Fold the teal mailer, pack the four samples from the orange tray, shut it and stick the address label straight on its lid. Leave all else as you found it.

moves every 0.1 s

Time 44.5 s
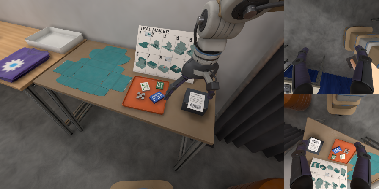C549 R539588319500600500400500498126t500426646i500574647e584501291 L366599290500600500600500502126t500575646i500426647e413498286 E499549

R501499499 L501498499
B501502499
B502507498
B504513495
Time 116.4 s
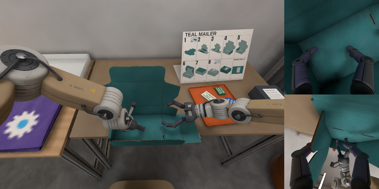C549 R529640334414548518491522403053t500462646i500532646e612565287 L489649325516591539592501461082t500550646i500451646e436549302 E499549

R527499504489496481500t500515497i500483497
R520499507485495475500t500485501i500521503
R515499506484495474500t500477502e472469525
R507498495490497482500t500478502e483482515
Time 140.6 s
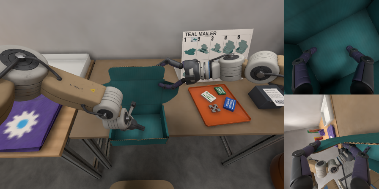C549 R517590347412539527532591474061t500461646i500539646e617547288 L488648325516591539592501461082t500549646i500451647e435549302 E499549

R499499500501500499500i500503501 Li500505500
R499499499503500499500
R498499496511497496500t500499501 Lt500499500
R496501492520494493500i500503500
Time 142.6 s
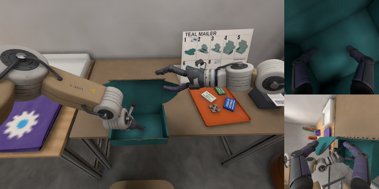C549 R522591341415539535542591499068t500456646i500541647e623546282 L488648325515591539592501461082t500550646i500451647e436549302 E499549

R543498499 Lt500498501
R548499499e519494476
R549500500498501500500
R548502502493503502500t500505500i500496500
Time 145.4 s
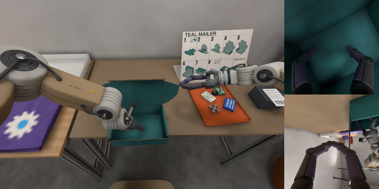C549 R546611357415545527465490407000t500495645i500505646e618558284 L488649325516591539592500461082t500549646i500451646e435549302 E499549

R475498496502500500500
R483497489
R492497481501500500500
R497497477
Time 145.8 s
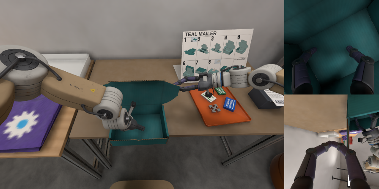C549 R539611353415545528464492407000t500495645i500505646e619558283 L488648325516591539592501461082t500549646i500451647e435549302 E499549

R498497478i500465475
R498497481t500517490i500474484
R497498485t500503497i500492495
R496498488500498500500t500484501i500515501
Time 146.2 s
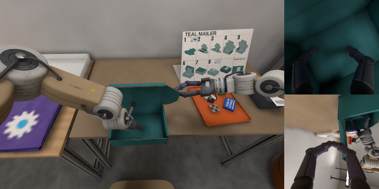C549 R538610346415545529464492407000t500494645i500505646e624557278 L488648325516591539592501461082t500549646i500451647e435549302 E499549

R494498489500497500500t500493501i500508501
R490498490500495500500t500484501i500523502
R486498491500494500500t500495500i500515501
R481497493499492499500t500485500i500527500
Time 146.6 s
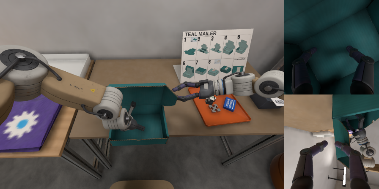C549 R536610342414545524469492405018t500481646i500516646e623557279 L488648325516591539592501461082t500549646i500451647e435549302 E499549

R477498493499491499500t500487500i500527499
R475498496500491500500i500525498
R474499497500491500500t500498500i500517499
R474499500500492500500i500509500 Lt500499501
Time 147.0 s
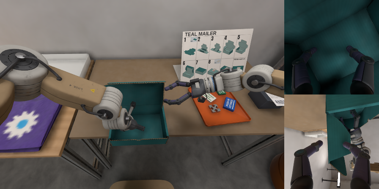C549 R525609340411545511483491402058t500467646i500542644e616557285 L488648325516591539592501461082t500549646i500451647e435549302 E499549

R474499501500493500500t500505500i500500502
R477499503500495500500t500505500i500488502 Li500506501
R480499504500497500500t500505500 Li500506501
R488499505t500505500i500488501
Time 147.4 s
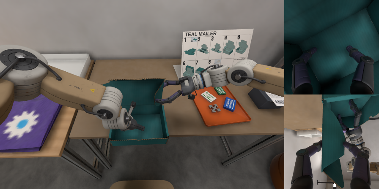C549 R516609341411545503492491401048t500473646i500537646e608558292 L488648325516591539592501461082t500550646i500451647e435549302 E499549

R494500505t500505499i500495500
R497500505500500499500t500505498i500495499
R498500504t500508498i500490498
Ri500488498
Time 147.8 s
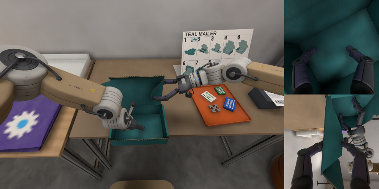C549 R515610344411545503492491401038t500478645i500533646e605558294 L488648325516591539592501461082t500550646i500451647e435549302 E499549

R499499500501500500500t500507498 Lt500498500
Rt500509498i500490498
Rt500510498i500490498
Rt500510498i500489498
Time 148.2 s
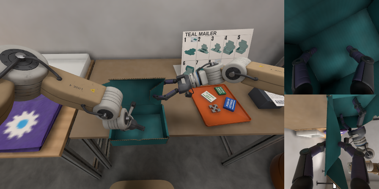C549 R515610344411545503492491401022t500485644i500524645e605558294 L488648325516591539592501461082t500550646i500451647e435549302 E499549

Rt500510497i500488497
Rt500510497i500488497
Rt500511497i500488497
Rt500510497
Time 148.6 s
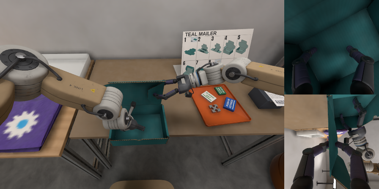C549 R515610344411545503492491401009t500491644i500517644e605558293 L488648325516591539592501461082t500550646i500451647e435549302 E499549

Rt500510497i500491498
Rt500509497i500491498
Rt500510496i500490497
Rt500505498i500495498 Li500505500
Rt500500499i500500499
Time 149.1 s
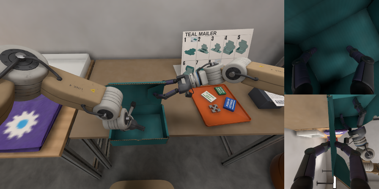C549 R515610344411545503492491401004t500494644i500515644e605558293 L488648325516591539592501461082t500549646i500451646e435549302 E499549

Rt500497500i500502500
Rt500495500i500504500
Ri500504500
Rt500499499 Li500506501
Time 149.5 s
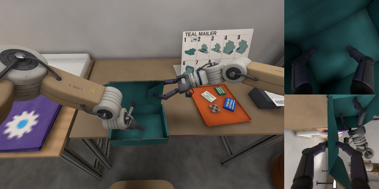C549 R515610344411545503492491401015t500487645i500519644e605558293 L488648325516591539592500461082t500549646i500451646e435549302 E499549

hold
hold
R502498497t500483500i500513501 Li500506502
R509498494t500478501i500518502
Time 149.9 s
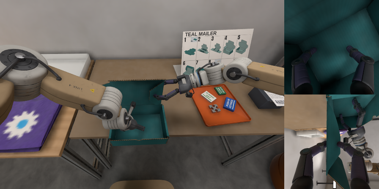C549 R516610343411545503492491401030t500479645i500526645e606558293 L488648325516591539592501461082t500550646i500451646e435549302 E499549

R517498492500502500500t500477500i500520502
R523499493500505500500t500485500i500522500
R528498495500506500500t500492500i500518499
R532498498500507500500t500497501i500506500
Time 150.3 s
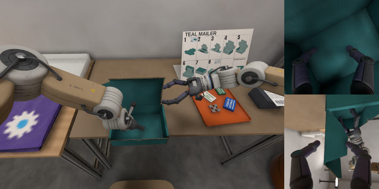C549 R526609341411545509485492401073t500460645i500550646e614557287 L488648325516591539592501461082t500549646i500451647e435549302 E499549

R534497500500506500500i500497501
R536496501500504500500i500490501
R537495502500502500500 L498504497t500502500i500502501
R536495502500501500500 L498498497t500503500
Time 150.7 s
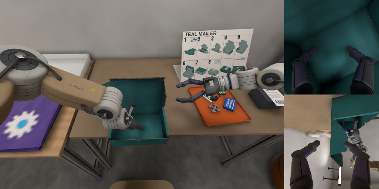C549 R542608342412545515480492402065t500460646i500542647e622555280 L488648325515591539592501461082t500550646i500451647e435549302 E499549

R526497494505497496500 L500490494500500499500t500499500i500505501
R509499481514491489500e509483494 L502481489503500498500
R495502469522485483500t500502500i500496500 L503474484505500498500t500494500i500504499
R491503464526483480500t500512498i500482497 L504470481506499497500t500499500i500500499
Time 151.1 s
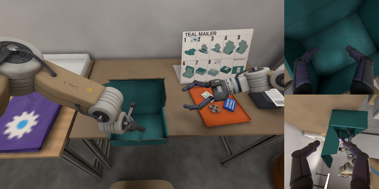C549 R545610333419557514495517402061t500461646i500539647e627550276 L489641320518589543592501461075t500547646i500456647e435545301 E499549

R491505462527482479500t500505500i500495500 L503468480504495495500t500491500i500510499
R491505462528481478500i500498500 L500465479501489491500t500498500i500504500e503479499
R490505463528480478500t500507500i500491499 L496464478498482488500t500490500i500505500
R489504464526480479500t500502500i500499500 L493465478495478486500t500496500i500504500
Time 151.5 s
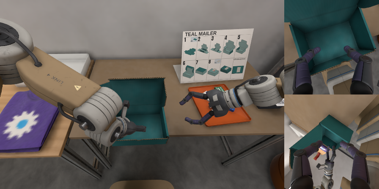C549 R542612318435573520531550419042t500469646i500528646e630545272 L489626311522585547597487479063t500540646i500461647e436536302 E499549

R486504469523476481500t500506499i500490498 L484471484489476484500t500496500i500505500
R482504478517471483500t500498501i500504501 L468483493481475482500t500495500
R477504487514468482500e471486536 L456491499475475479500i500505500
R473504493514469481500 L453494501473477477500t500495500i500503500
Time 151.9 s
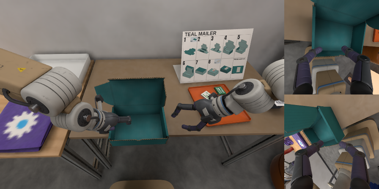C549 R535615310447583516572554456044t500469646i500529646e623541281 L476619309531590532590461521052t500535646i500467647e411534299 E499549

R472503495516471480500t500499500 L454494500475478476500t500495500i500504500
R473503495517472479500 L455494499479476475500t500492498i500512497
R473503495519473478500 L457494500483474475500t500496500i500505500
R472503496520474477500 L457494503484473477500t500493499i500511498
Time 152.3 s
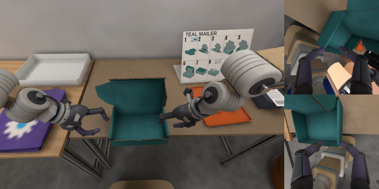C549 R524617309467592521594533503046t500468646i500531647e601534297 L459617309553582522558446561037t500528645i500474646e376542278 E499549

R471504496523475478500 L461494510483473477500t500486497i500518495
R470507497526475480500 L470494519481474477500t500496501i500502501
R469515501525478486500t500496500i500504500e418502504 L476494527479475477500t500495499i500506499
R470525509518484495500e452521501 L481493531478477477500t500500502i500496503
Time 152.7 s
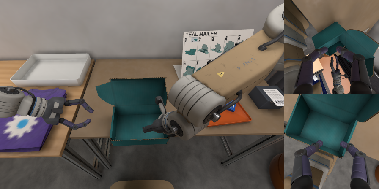C549 R514621310480589541593503538047t500468646i500531647e566530304 L448615316568570523518454587022t500521645i500482645e365546262 E499549

R473532515509491500500t500492500i500509500 L483493533478477477500t500497501i500502502
R477534519500496500500 L483493533479476478500i500501502
R482533521495499498500t500491500i500510500 L483493535479476478500t500496501i500504501
R489530521494500498500 L483493536480477478500t500495500i500505500
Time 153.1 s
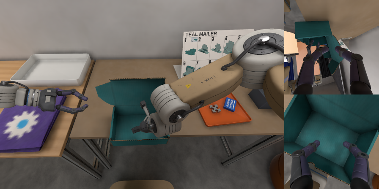C549 R502636319479588542589499546067t500458646i500542647e560542304 L439612333580551530471490595015t500517646i500485647e365550261 E499549

R496526520494501499500t500492500i500509500 L489494537484482482500t500495500i500506500
R499523519494501499500i500506500 L498496536490489490500t500496499i500504499e514508522
R501519514496500499500t500496500 L505497533496495496500t500491497i500513495e517504527
R501516507498500500500 L507497529t500497500i500502500
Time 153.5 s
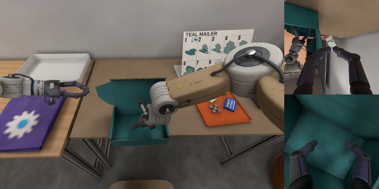C549 R502646325482591536589499546080t500451646i500548647e559549303 L438611348583544534458508591000t500509645i500494645e371554269 E499549

R501512501 L505498518t500494498i500510496
R501510498 L503498507t500502501i500497501
R501507499500500500500 Lt500501501i500497501
L501499499
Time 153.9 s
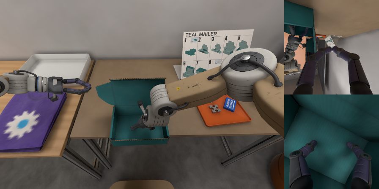C549 R501649326482591537589500546081t500451646i500549646e558552303 L439611352583544535458507590001t500510646i500492646e374554273 E499549

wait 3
R502506498
hold
L502499499
Ri500499501
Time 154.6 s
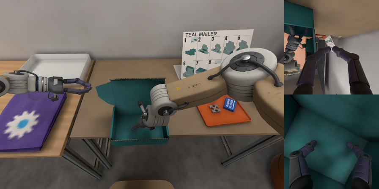C549 R501649326482591537589500546081t500451646i500549646e558552303 L439611352582544535458507590002t500510646i500491646e374555273 E499549

Ri500499502
hold
hold
L511498500
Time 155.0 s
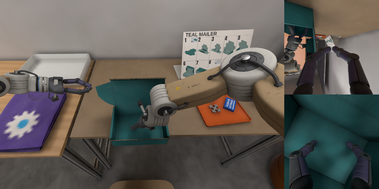C549 R501649326482591537589499546081t500451646i500549646e558552303 L440611352582544535458507590002t500510646i500491646e374555274 E499549

L522498501
L528498501
L526498498
L518498491
